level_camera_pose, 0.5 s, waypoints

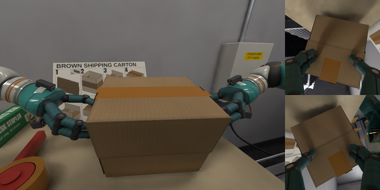R 163 145 270, -90 38 -22, 15 -21 -97, 87, tips 0 -53 145, 12 51 147, -12 52 147. L -120 144 242, 91 41 5, -5 -2 100, 88, tips 0 53 145, 12 -52 146, -12 -52 147. Base. Head 0 20. Camera 301, 0 34 94, 100 0 0
R541536317410538478515479403087t500500500i500500500m500500500 L470536311591541505495498600088t500500500i500500500m500500500 B500500500 E500500

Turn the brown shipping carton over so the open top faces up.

R539529317405532494515526405087t500499500m500498501 L472528310593531520497453588085t500498501i500499501m500501501
